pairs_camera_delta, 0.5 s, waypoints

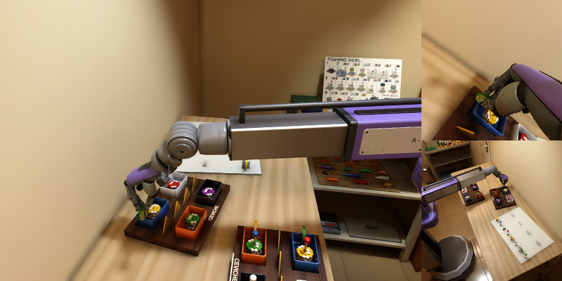R -175 167 776, -1 88 48, -97 -13 22, 1, tips 15 40 122, 24 57 122, 6 55 123, -8 29 64, -17 31 56. Base. Camera 599, 1 -89 -46

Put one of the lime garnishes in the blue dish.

position x=+0 y=+24 z=+13 rotation rx=+0.1 ry=+0.0 rz=+0.0 grip=-1 thumb thumb_x=+0 thumb_y=+11 thumb_z=-4 index index_x=-1 index_y=-5 index_z=-2 middle middle_x=+0 middle_y=-8 middle_z=-4 ring ring_x=+0 ring_y=+0 ring_z=-1 little little_x=+1 little_y=+0 little_z=+0 | base forward=+0 left=+0 turn_left=+0.0
